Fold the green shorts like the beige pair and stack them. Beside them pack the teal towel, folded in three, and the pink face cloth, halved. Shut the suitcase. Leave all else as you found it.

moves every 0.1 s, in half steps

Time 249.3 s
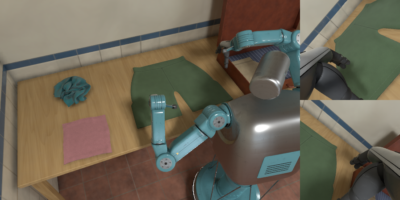C551 R600699483500600500482500598096t515488623i521606624m504606625e674666475 L511746433500600500519500402096t515512623i521394624m504394625e522752364

hold
B499502499
B498508496
B496517493
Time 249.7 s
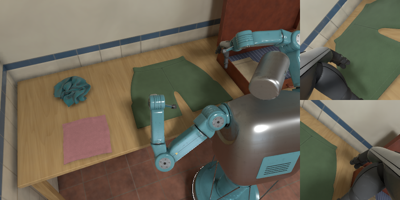C551 R599699483500600500482500598096t515488623i521606624m504606625e674666474 L509746433500600500518500402096t515512623i521394624m504394625e520752364

B494525489
B492533486
B490540483
B489547480
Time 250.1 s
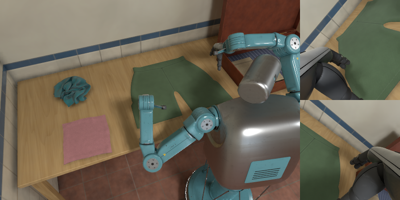C551 R589699478500600500487500599096t515488623i521606624m504606625e664666467 L497746433500600500513500401096t515512623i521394624m504394625e507752363

B487552478
B486557475
B486561473
B485564472
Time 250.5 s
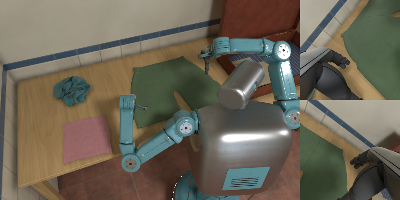C551 R572699471500600500495500600096t515488623i521606624m504606625e647666455 L477746433500600500505500400096t515512623i521394624m504394625e482752363

B485566472
B485567472
B485567471
B485565471
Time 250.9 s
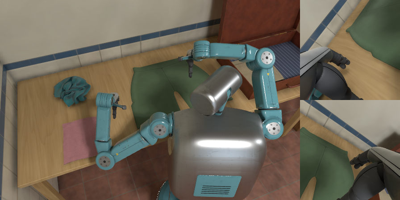C551 R552699466500600500504500600096t515488623i521606624m504606625e626666442 L454746436500600500496500400096t515512623i521394624m504394625e453752366

B485563473
B485560474
B487556476
B488551478
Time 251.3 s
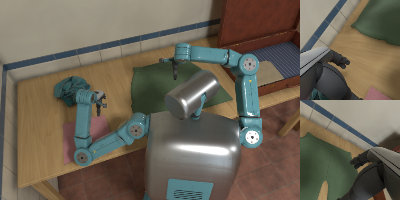C551 R534699462500600500511500599096t515488623i521606624m504606625e606666433 L434746440500600500489500401096t515512623i521394624m504394625e427752370

B489545480
B490538483
B492531487
B494524490
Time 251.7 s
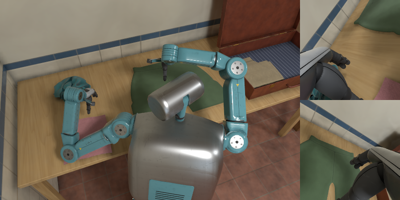C551 R524699460500600500516500599096t515488623i521606624m504606625e592666427 L424746443500600500484500401096t515512623i521394624m504394625e411752374

B497516493
B499507497
hold
hold
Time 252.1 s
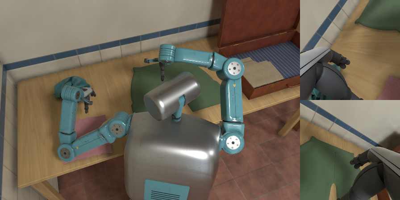C551 R522699460500600500517500599096t515488623i521606624m504606625e589666426 L421746444500600500483500401096t515512623i521394624m504394625e407752376

hold
hold
hold
R496504498500496500500t500501500i500499500m500499500 L506498508t500499500i500501500m500501500
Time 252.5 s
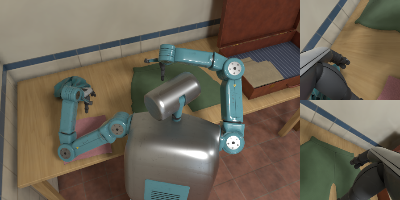C551 R522699460500600500517500599096t515488623i521606624m504606625e589666426 L421746444500600500483500401096t515512623i521394624m504394625e407752376

R490510496500490500500t500506501i500494501m500493500e502494496 L512498518t500494501i500506501m500507500e488480500
R486518494500486500500t500512501i500489501m500488500e504488492 L520498530t500489501i500511501m500512500e480466500
R482522490500482500500t500515501i500486501m500488500e506488490 L526496536t500485501i500514501m500512500e478464512
R478528488500476500500t500513500i500488500m500488500e508494494 L532496546t500487500i500512500m500512500
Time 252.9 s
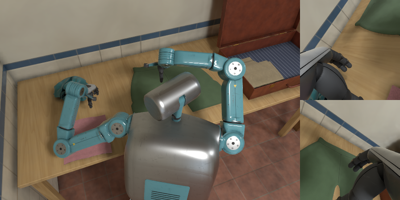C551 R518704458500600500505500600076t515502625i521592626m504594625e589664425 L425745451500600500483500401076t515498625i521408626m504406625e403746377

R474532488500472500500t500504500i500498500m500498500e506502502 L536496556t500496500i500502500m500501500
R474536486500470500500t500515500i500491500m500494500 L538496558500498500500t500485500i500509500m500506500
R472538484500470502500t500502500i500498500m500496500 L540496558t500498500i500502500m500504500
R474540484500472502500t500509500i500495500m500497500 L540496558t500491500i500505500m500504500e486458552
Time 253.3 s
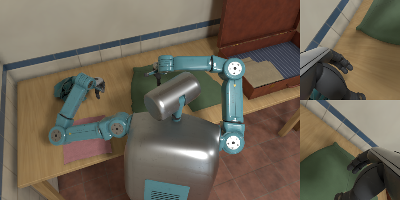C551 R512711455500600500483500599060t515511625i521585626m504587625e590666426 L434745463499600499484499401060t515489625i521415626m504413625e398736387

R474540484500472500500t500495500i500502500m500499500 L540496560t500504500i500498500
R474540484500470500500 L540498558t500504500
R474540484500470500500e502512508 L542498558502498498500
R476542484500470500500e500504502 L542498558
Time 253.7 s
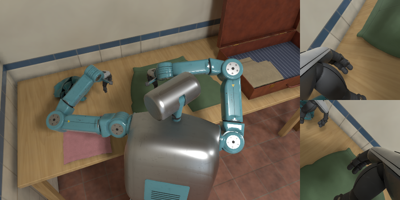C551 R508719452501600500465500594064t515508625i521586626m504587625e590670429 L441744474500600499484499401063t515492625i521414626m504413625e396724398

R476542484500472502500e500512508 L540498558
R476544484498472502500e500524516 L540500558502500500500
R478544484498470500500e496526516 L542500560
R478544484500470500500 L542500560
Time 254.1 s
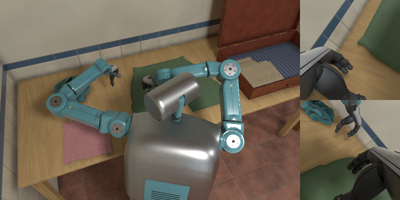C551 R502730448500600500443500582064t515507625i521586626m504587625e589674432 L451744489500600499485499401064t515493625i521414626m504413625e398707409

R478546484500472502500 L544500558
R478546482500474502500 L544504558
R478546482500476500500e492540520 L544508560
R478548482500476500500e490544522 L542516560
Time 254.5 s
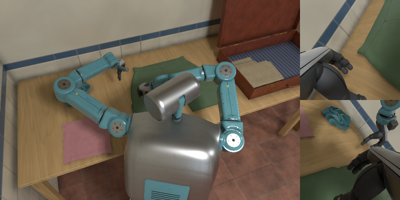C551 R498738445500600500430500571064t515507625i521586626m504587625e588681435 L459745500500600499485499401064t515493625i521414626m504413625e406694422

R480550482500476500500 L544522560
R480552482500476500500 L544530558e548486560
R480554480500476500500e488550516 L546534558
R482554480500478500500e490564518 L546540560
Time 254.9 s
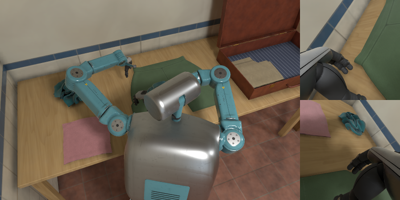C551 R493751440500600500417500556064t515507625i521586626m504587625e585691439 L470752514500600499485499401064t515493625i521414626m504413625e417689435

R482552480500478502500e490568516 L544540560502498500500
R484548482500480502500e494570514 L540538552
R486540486500482500500e494566510 L534534544
R490530490500486500500e494552504 L524526534
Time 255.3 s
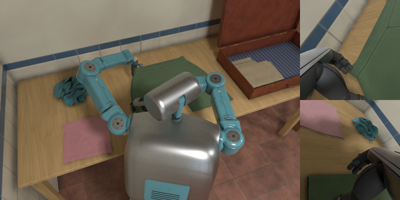C551 R490760437500600500410500543064t515507625i521586626m504587625e583705442 L478760525500600500486499401064t515493625i521414626m504413625e428691446

R494522492500490500500e498536502 L518516522
R498512494 L510508512
hold
R498500500 L500500500
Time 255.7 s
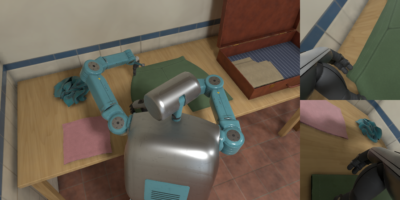C551 R489763436500600500409500541064t515507625i521586626m504587625e583710442 L480762527500600500486500401064t515493625i521414626m504413625e432692449

hold
hold
R502502500 L500504500
R502506500 L500508500
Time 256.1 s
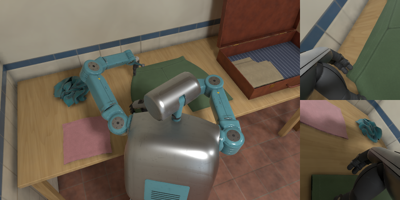C551 R489763436500600500409500541064t515507625i521586626m504587625e583710442 L480762527500600500486500401064t515493625i521414626m504413625e432692449

R500510500e502516500 L500512500
R500512500e502526500 L500516500
R500516500500500502500e502530500 L500520500
R500520500e502532500 L500522500502500500500
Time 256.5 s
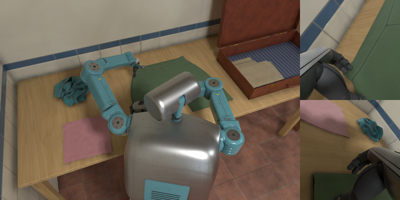C551 R489766436499600500409499541064t515507625i521586626m504587625e583714442 L480766527500600500486500401064t515493625i521414626m504413625e432693449

R500520500e502532500 L500524500
R500520500e502532498 L498524500
R500520500e504530498 L500520500
R500516502502500502500e502526496 L500516500
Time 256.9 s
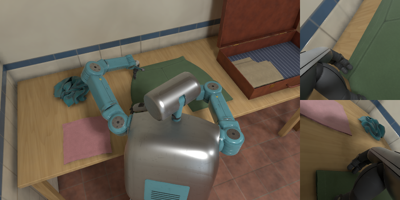C551 R489770436499600500409499540064t515507625i521586626m504587625e584721442 L480770527500600501486501401064t515493625i521414626m504413625e432695450

R500514500e502518498 L500514500
R500510500500500500500e500510498 L500510500
hold
hold
Lm500501500
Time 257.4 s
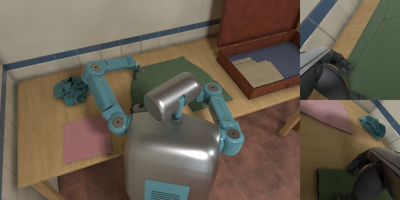C551 R489772436499600500409499540064t515507625i521586626m504587625e584724441 L480772527500600501486501401064t515493625i521414626m504413625e433696450

hold
Rt500502500i500499500m500497500 Lt500498500i500502500m500503500
R500502500t500504500i500496500m500495500 L500504498t500496500i500504500m500505500
R498502500m500495500 L498504496
R498502502t500504500i500496500m500495500 L498504494t500496500i500504500m500505500
R498502502t500504500i500496500m500495500 L498504496500500500500t500496500i500504500m500505500
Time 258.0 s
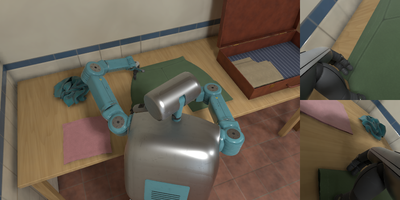C551 R489772436499600500409499540059t515509625i521583626m504582625e584724441 L480772526500600501486501401059t515491625i521416626m504417625e432696450

R498502502i500496500m500495500 L498504496t500496500i500505500m500505500
R496502502t500504500i500495500m500495500 L498504494t500496500m500505500
Rt500504500i500495500m500495500 L498504494t500496500i500505500m500505500
Rt500505500i500494500m500495500 L498504496t500496500i500505500m500505500
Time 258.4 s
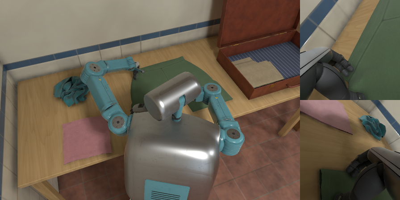C551 R488772436499600500409499541050t515511625i521577626m504575625e583724441 L480772525500600502485502401050t515487625i521421626m504423625e432696450

R498502502i500494500m500495500 L498504496t500496500i500505500m500505500
R496502502t501505500i500494500m500495500 L498504494t500496500i500506500m500505500
Rt501505500i500494500m500494500 L496504494t500495500i500506500m500505500
Rt501506500i500493500m500494500 L496504494t500495500i500507500m500505500
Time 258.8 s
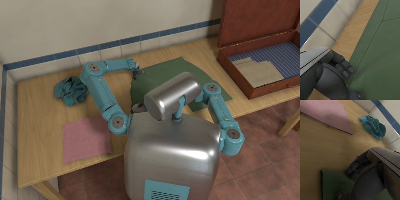C551 R488772437499600500409499541040t515515625i521569626m504569626e583724441 L480772524500600502485502401041t515483625i521427626m504428625e431695449

R498502500t500506500i500493500m500494500 Lt500495500i500507500m500505500
R496504500t500506500i500493500m500494500 L498504496t500495500i500507500m500505500
R496504500t500506500i500493500m500494500 L498504496t500494500i500508499m500505500
Rt501507499i500493499m500494499 L498506494t500494500i500508499m500505500
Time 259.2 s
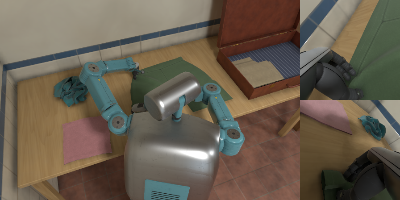C551 R487772437499600500409499541028t514519625i521561626m504563626e582724441 L480772524500600502486502401030t515478625i521433626m504434625e430695449

R498504502t501508499i500493499m500494499 L498506494t500494499i500508499m500505500
R496504502t501507500i500494500m500494500 L498504494t500493500m500505500
Rt500506500i500495500m500495500 L498504496t500494500i500506500m500505500
R498502500t500506500i500494500m500494500 L498504496t500494500i500506500m500505500
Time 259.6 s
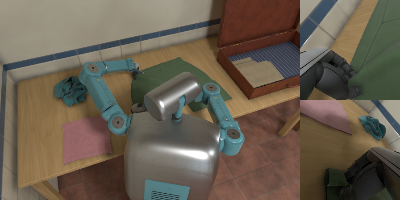C551 R487772437499600500409499541015t515525625i521554626m504556626e582724441 L480772523500600502486502401017t515472625i521440626m504441625e430695449

R498502500t500507500i500494499m500494500 L498504494t500493500i500506500m500505500
R496504502t501508500i500495499m500494500 L498506494t500493499i500507499m500505500
Rt501508500i500496499m500493499 L498506494t500493499i500507499m500505500
R498504500t501509499 Lt500493499i500507499m500505500
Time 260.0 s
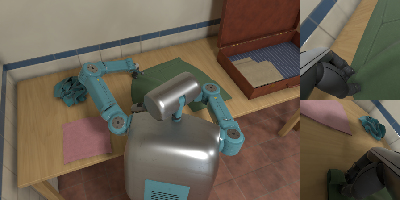C551 R486772437499600501409498541006t514529625i521549625m504551626e581724441 L479772522500600502486502401007t515468625i522446626m504446626e429695448

Rt501510497i499495498m500496498 Li499506499m500505500
Rt502523492i498486494m501492496 L496506498t500498499i499506498m500506499
Rt504533486i497479489m501489493 Lt500491497i499506498m500503498
Rt505534484i497477487m501488493 L498506498t502477492i498513494m500506496
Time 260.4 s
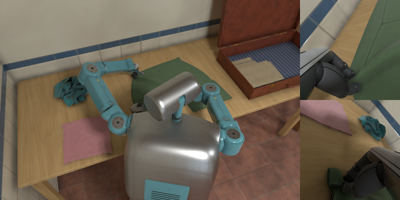C551 R486772437499600501409499541000t513535624i520548625m504548625e581724441 L479772522500600502485502401002t516468625i521450625m504450626e429695448

Ri498478488 Lt503466486i497520490m501510494
Lt504463483i498523488m501511494
hold
hold
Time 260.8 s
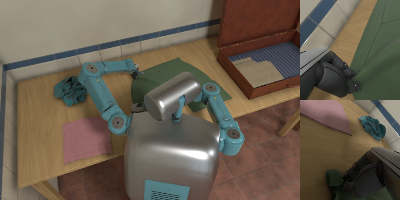C551 R486772437499600501409499541000t513536624i521547625m505548625e581724441 L479772521500600502486502401000t516465625i521451625m508451625e429695448

R500494500t506533485 L498498500
R500486500 L500490500
R502476500 L500480500m497510494
R504466500 L502472500
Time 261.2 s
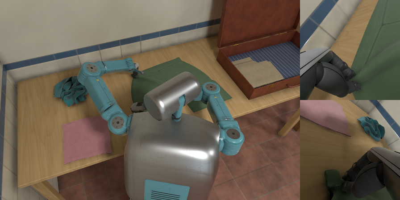C551 R486769437499600500409499540000t514536624i521547625m505548626e581722441 L479770521500600501486501401000t516465625i521450625m508451625e429694447

R504458500 L502470502
R506452502m500487493 L504470502
R510450504500500502500e512462504 L504468502498500502500
R514450506e516448502 L504470502498500504500
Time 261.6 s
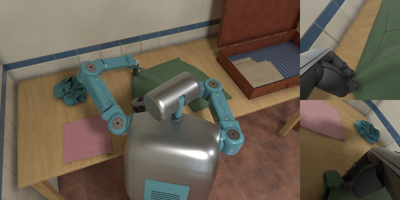C551 R488759438498600501409498540000t513536624i521547625m504547625e583715442 L480763521499600501486501401000t516465625i521450625m508450625e429691447

R516450506498500502500t506533484e522440500 L506474502
R518450508498500502500e526438498 L506474502500500502500
R522452510498500502500e530442496 L506476502
R524452510498500502500e530442492 L508476504498500504500
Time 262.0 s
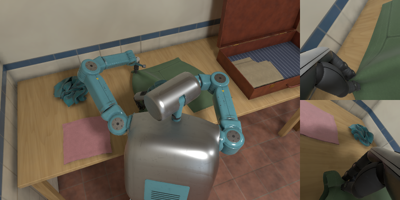C551 R491750439497600500409497540000t513536624i521547625m504547625e588703442 L481758522498600501486500401000t516465625i521450625m508450625e430688446

R524452510498500502500e530456492 L508476502
R526454510500500502500 L508478502
R526458512498500502500 L506480504498500502500
R526458512498500502500 L508478504500502504500
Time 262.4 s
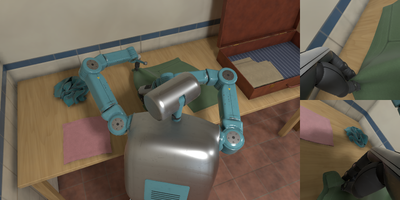C551 R497739442495600499409495540000t513536624i521547625m504547625e595696440 L483753523496600499486499401000t516465625i521450625m508450625e432686447

R528460512 L510478502500502504500
R528462512500500502500 L508480502498500504500
R530464514 L508480504498500504500
R532464514500500502500 L510480504498500504500
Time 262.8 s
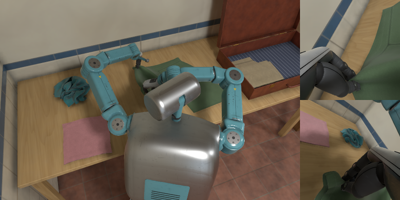C551 R503731444493600499409494540000t513536624i521547625m504547625e601694439 L484748523493600499485497401000t516465625i521450625m508450625e435684447

R534464514 L510480504
R536464514498500502500 L512480504500500504500
R538466516 L512480504500500504500
R540468518498500502500 L514480506498500504500e512504508
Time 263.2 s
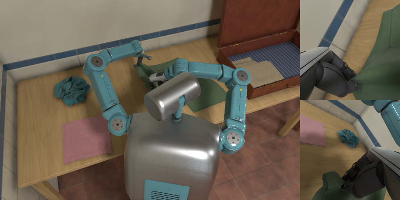C551 R511723448492600498409493540000t513536624i521547625m504547625e608693437 L487744524490599498485497401000t516465625i521450625m508450625e438682448

R540470518e532508492 L512482506498500504500e512508510
R540472518 L512486504498500504500e514502508
R538476516500500502500 L512486504e514498506
R534480514 L510488504500500502500e512500506
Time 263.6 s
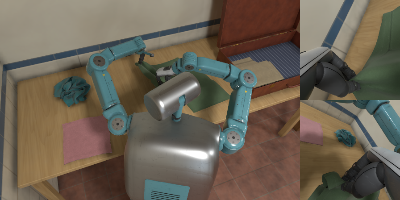C551 R519717451490599498409492540000t513536624i521547625m504547626e615694435 L489741525487599497485495401000t516465625i521450625m508450625e441682450

R526484510 L508490504500500502500e512496504
R518488508 L504494502e508496502
L502496500
hold
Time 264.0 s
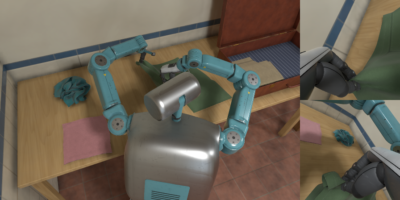C551 R524714453490599497409491540000t513536624i521547625m504547626e618694434 L491739525486599496485494401000t516465625i521450625m508450625e443682450

hold
hold
hold
B501498500
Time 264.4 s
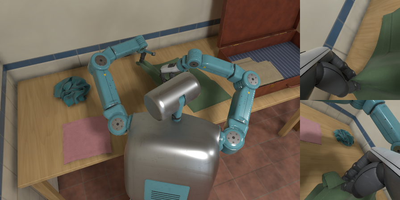C551 R524715453490599497409492540000t513536624i521547625m504547626e618694434 L491739525486599497485495401000t516465625i521450625m508450625e443682450

B504492500
B510482500
B517471500
R506500502 B522462500
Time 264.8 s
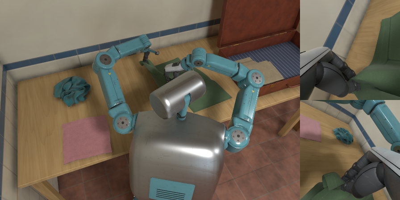C551 R531714456490599498409492540000t513536624i521547625m504547626e626694437 L498739528487599497485495401000t516465625i521450625m508450625e451682453

B526455500
B529450500
B531447500
B531446501
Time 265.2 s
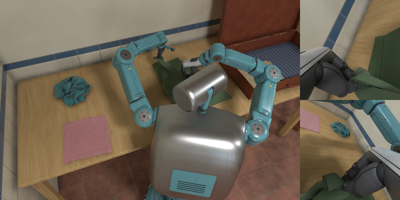C551 R555714465490599498409492540000t513536624i521547625m504547626e649694446 L522739537487599497485495401000t516465625i521450625m508450625e474682462

B530448501
B527453500
B523460500
B518469500
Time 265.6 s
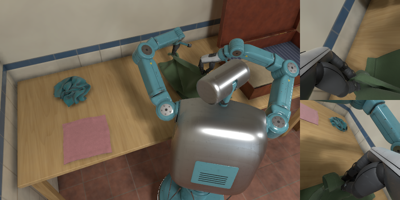C551 R578715473490599497409491540000t513536624i521547625m504547626e672694454 L545739545486599496486494401000t516465625i521450625m508450625e497682470

B512479500
L496500500500500500500 B506489500
hold
hold
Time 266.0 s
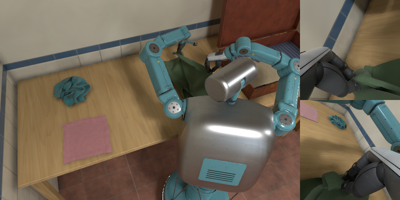C551 R585715476489599497409491540000t513536624i521547625m504547626e679694456 L552739548486599496486494401000t516465625i521450625m508450625e504682473

hold
hold
hold
hold
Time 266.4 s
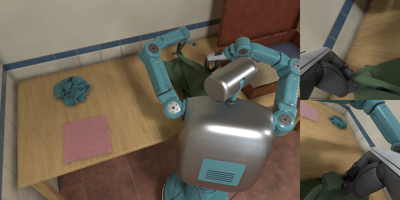C551 R584715475490599497409492540000t513536624i521547625m504547626e678694456 L551739548486599496486494401000t516465625i521450625m508450625e503682472

hold
R500500500
hold
hold
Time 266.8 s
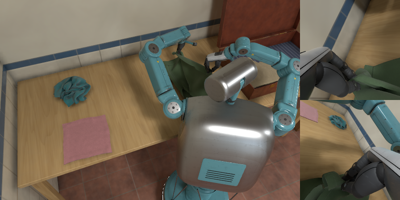C551 R584715475490599498409492540000t513536624i521547625m504547626e678694456 L551739548486599496486494401000t516465625i521450625m508450625e503682473

hold
L498500500
R496500498 L494500498 B501499499
R490500496 L490500496 B502497499
